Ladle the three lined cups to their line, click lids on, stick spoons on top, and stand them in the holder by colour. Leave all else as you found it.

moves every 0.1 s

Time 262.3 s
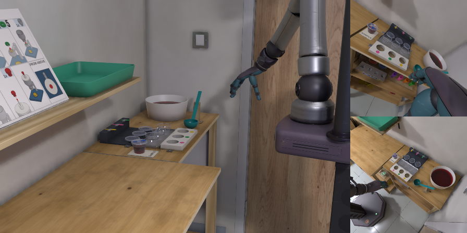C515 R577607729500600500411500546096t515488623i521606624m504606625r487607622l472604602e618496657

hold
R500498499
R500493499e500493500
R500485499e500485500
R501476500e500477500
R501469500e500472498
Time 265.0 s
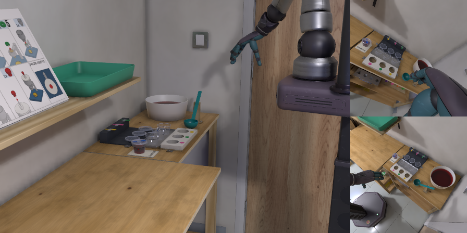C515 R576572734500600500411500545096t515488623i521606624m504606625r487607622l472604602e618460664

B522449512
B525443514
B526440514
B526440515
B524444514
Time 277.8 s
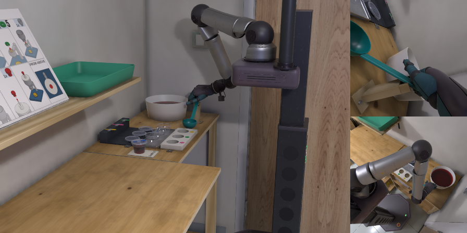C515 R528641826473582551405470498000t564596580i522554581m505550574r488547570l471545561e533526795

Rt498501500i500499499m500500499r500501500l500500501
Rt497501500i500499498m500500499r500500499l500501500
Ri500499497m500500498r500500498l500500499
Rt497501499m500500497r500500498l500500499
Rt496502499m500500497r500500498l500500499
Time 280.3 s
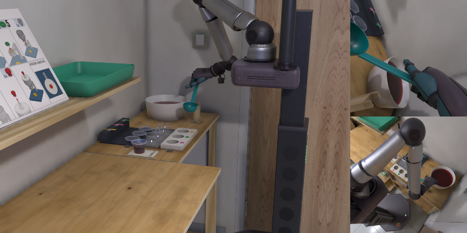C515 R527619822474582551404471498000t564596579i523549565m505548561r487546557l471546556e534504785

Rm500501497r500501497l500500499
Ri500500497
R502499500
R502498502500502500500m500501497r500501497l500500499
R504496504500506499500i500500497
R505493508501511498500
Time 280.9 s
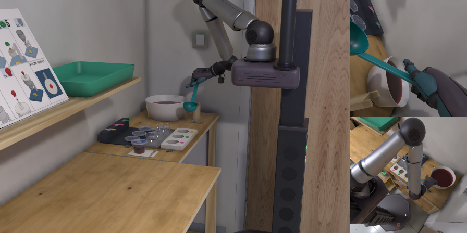C515 R528618823475582552404471500000t564596579i523549564m505548560r488544554l471546554e534503785

R506490510502515496500r500501497l499500499
R506487512503519495500i500500497m500501497
R506486513504521494500
R506485513504522494500i500500497m500501497l500500499
R506485511504523494500
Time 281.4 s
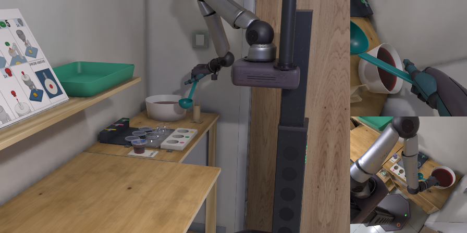C515 R530615828491581558405476519000t564596579i523548564m505547560r488544554l470546554e532496777

R505485510504523494500
R503485510503523494500i500500497l500500499
R499486512503521495500
R494488517502519496500
R487490524502516497500l500500499
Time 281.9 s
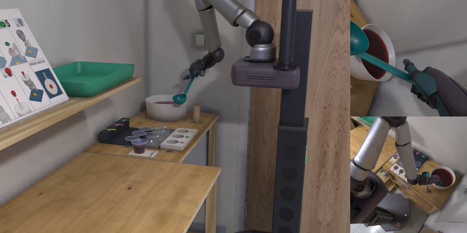C515 R532609833518578560414482548000t564596579i523548564m505547560r488544554l470545553e529490765

R481495532501513498500m500501497
R475501538501510498500
R473510539501508499500l500500499
R471518536501506500500r500501497
R473526529500504500500
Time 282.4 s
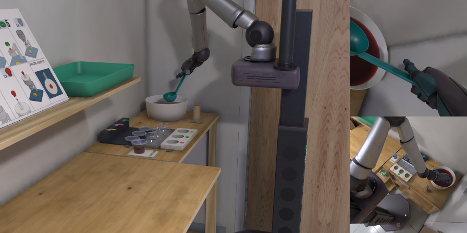C515 R523610847528576558422483560000t564596579i523548563m505547560r488544554l470545552e523496762

R476532522500503500500l500500499
R482534515
R488535509
R493532504l500501499
R497529502
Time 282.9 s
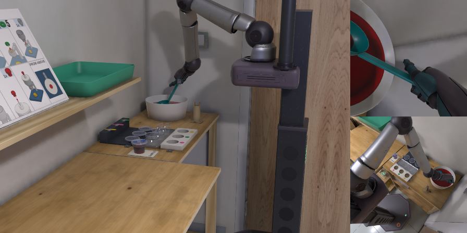C515 R516623854530576557424484563000t564596579i523548563m505547560r488544554l471544551e516510765

R499523500
R501517500i500500497
R501510500
Rl500500499
hold
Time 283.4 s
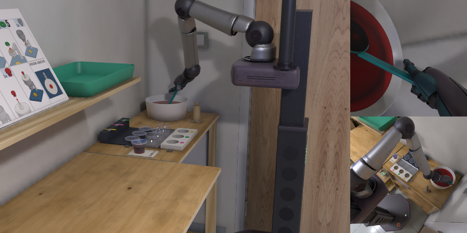C515 R515630854530577557424483562000t564596579i523548563m505547560r488544554l471544551e514516767

hold
Rl500501499
hold
hold
R501498499
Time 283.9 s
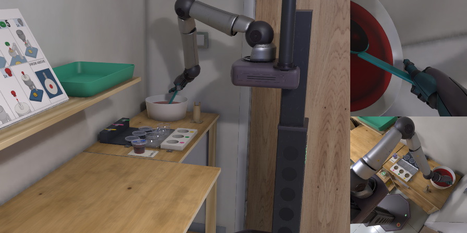C515 R515630854530576557424483562000t564596579i523548563m505547560r488544554l471544550e514517767

R501497499
R501494499
R501492500
R501489500
R501489500500501501500
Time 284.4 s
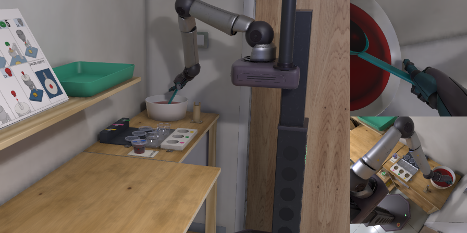C515 R515628854530576557424483562000t564596579i523548563m505547560r488544554l471544550e515515766

R502492501499501502500
R503497502498501504500
R506504503495500508500
R507510504493500511500
R509514505492500513500
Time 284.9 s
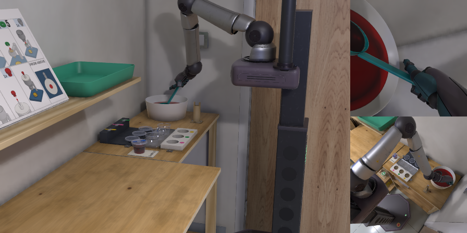C515 R516628855525580554425481564000t564596579i523548563m505547560r488544553l471544550e519512771

R508513505492500513500
R506506503493500511500
R505495502494500509500
R503482500496500506500
R502472500
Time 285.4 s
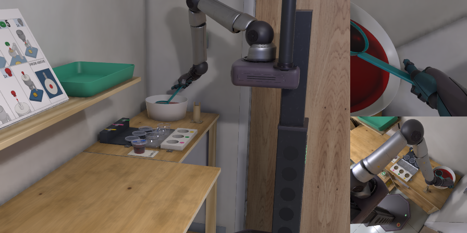C515 R518630856514587546428476566000t564596579i523548563m505547560r488544553l471544550e528509782

R501467500499500502500
R501468499
R501473499
R501480499
hold
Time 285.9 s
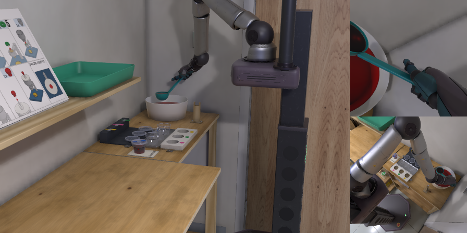C515 R518619856513588546429476566000t564596579i523548563m505547560r488544553l471544550e532499779

R500494499
R501497496499499501500
R502498492
R503499485499498501500
R503499477500497501500
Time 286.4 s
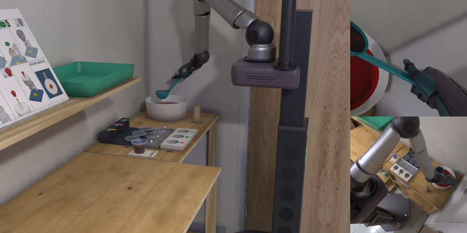C515 R518617854512588546428476565000t564596579i523548563m505547560r488544553l471544550e533497778

R504500467500496501500
R505500458500495500500
R505501451500494500500
R504503446499493500500
R503507444499492500500
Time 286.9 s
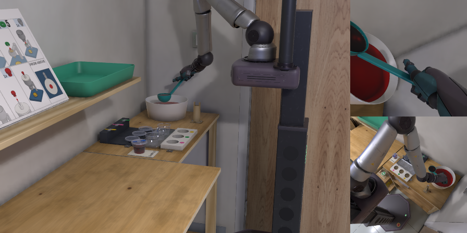C515 R519618838509588547424476560000t564596579i523548563m505547560r488544553l471544550e531494773

R501510444499492501500
R500514445500492501500
R499516445500491501500
R498518447500492500500
R498518450499492500500
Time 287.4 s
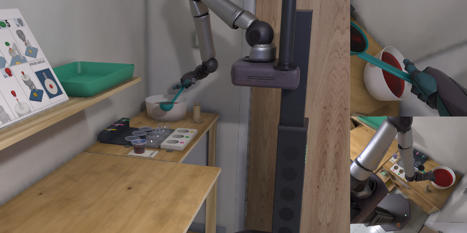C515 R519623817503588548417475551000t564596579i523548563m505547560r488544553l471544550e525498769

R499518455499494500500
R500516461499495500500
R501513469
R501510476
R501507483
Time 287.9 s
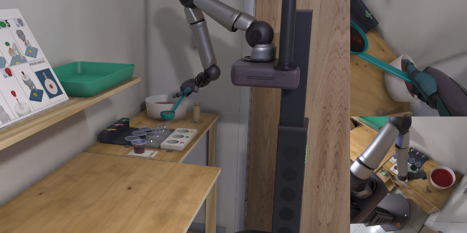C515 R518629802501588547414476545000t564596579i523548563m505547560r488544553l471544550e518506765

R501505489
R501502494
hold
hold
hold
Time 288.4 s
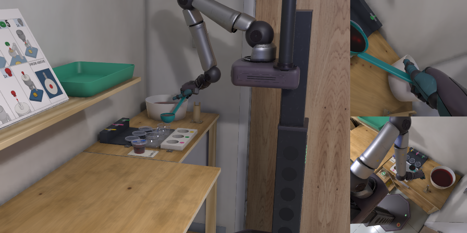C515 R518631799501588547414476545000t564596579i523548563m505547560r488544553l471544550e517507764

hold
hold
hold
hold
hold
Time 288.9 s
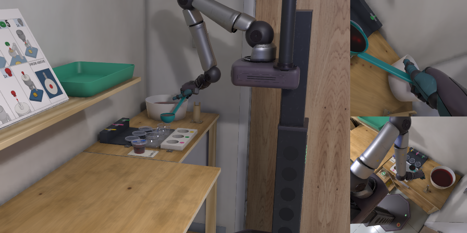C515 R518631799501588547414476545000t564596579i523548563m505547560r488544553l471544550e517507764

hold
hold
hold
hold
hold
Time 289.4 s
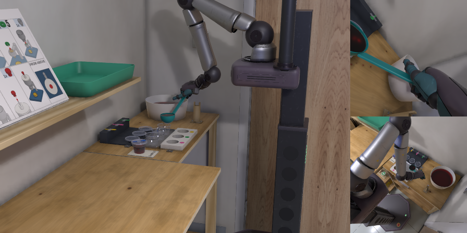C515 R518631799501588547414476545000t564596579i523548563m505547560r488544553l471544550e517507764

hold
hold
hold
hold
hold
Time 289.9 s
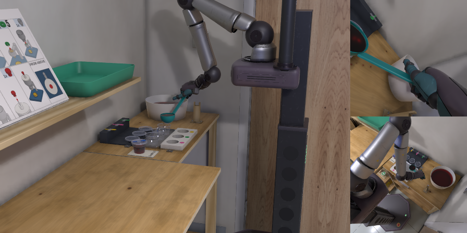C515 R518631799501588547414476545000t564596579i523548563m505547560r488544553l471544550e517507764

hold
hold
hold
hold
R500498499501499500500
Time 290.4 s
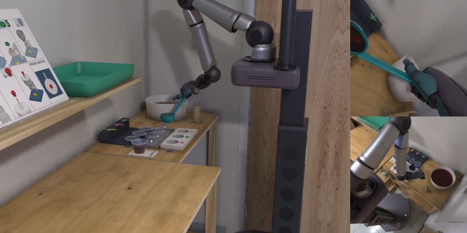C515 R518631799501588547414476545000t564596579i523548563m505547560r488544553l471544550e517507764

R500495499502499499500
R498490498505499497500
R496486497508498495500
R495481495511498493500
R493478494513498491500
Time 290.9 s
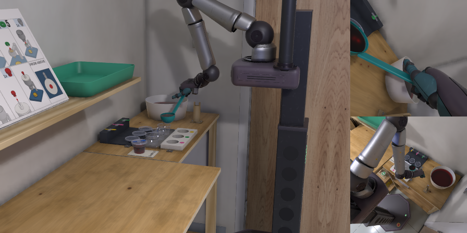C515 R517627798504584554412477542000t564596579i523548563m505547560r488544553l471544550e516505758

R492476492514499489500
R491475491514500487500
R491475489514500487500
R490475488515500487500m500501497
R489477486515500487500
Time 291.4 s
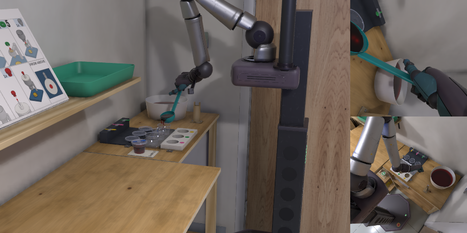C515 R514618796515572568409484537000t564596579i523548563m505547560r488544553l471544550e515498740

R488477485515500486500
R487479484514500486500
R487480484514500487500
R487482484513500488500
R488485485512500489500
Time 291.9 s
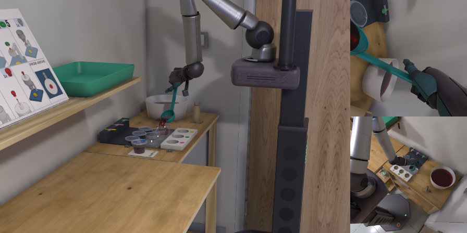C515 R509608790527550582406494535000t564596579i523548563m505547560r488544553l471544550e517494724

R491488488510500491500
R494492492507500493500
R497495496504500496500
R499498499
R501500501500500501500
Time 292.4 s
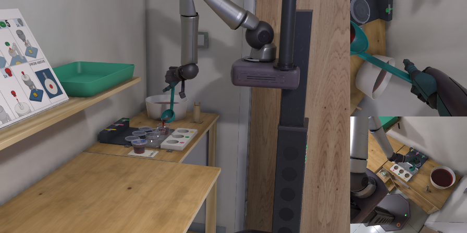C515 R506604786531539586406500534000t564596579i523548563m505547560r488544553l471544550e517494718

R504502504498500502500
R508505508494500506500
R512508513490500509500
R516513518486500513500
R518517521483500515500
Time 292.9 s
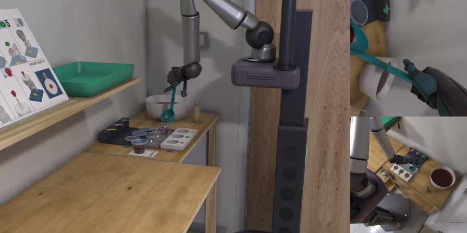C515 R508607789528549583406495534000t564596579i523548563m505547560r488544553l471544550e517494723

R518519526482500517500
R517519530481501517500
R516514537483502515500
R514508544485503513500
R511498551490505509500e518491553
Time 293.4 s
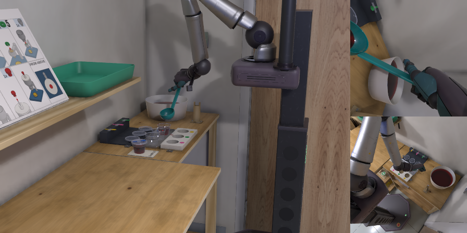C515 R514615801516571568409484539000t564596579i523548563m505547560r488544553l471544550e517495743

R508490555494506506500
R506484558497508504500
R506481560499509502500
R505482561499509501500
R504484562500509500500
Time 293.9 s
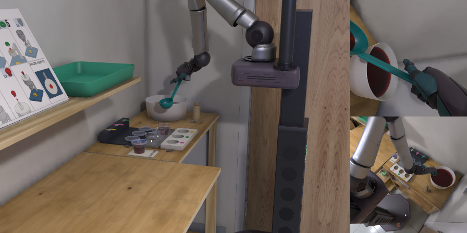C515 R516610824519576562415481549000t564596579i523548563m505547560r488544553l471544550e525490756

R503490561500508500500
R502497559500508500500
R500507554500507500500
R497517547500506501500
R495527537500504501500
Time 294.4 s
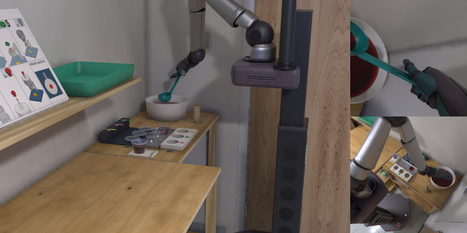C515 R517610847526576560420482558000t564596579i523548563m505547560r488544553l471544550e526494765

R494534528500503501500
R494537518500502500500
R496537510
R498533504
R500528501
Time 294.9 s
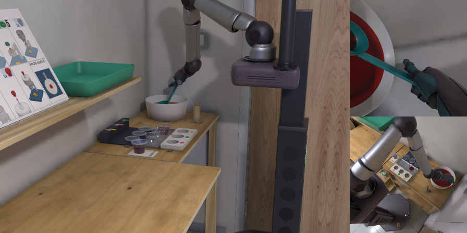C515 R515624855528576559422482560000t564596579i523548563m505547560r488544553l471544550e521508772

R501521500
R501515499
Ri500501497
R501504499
hold
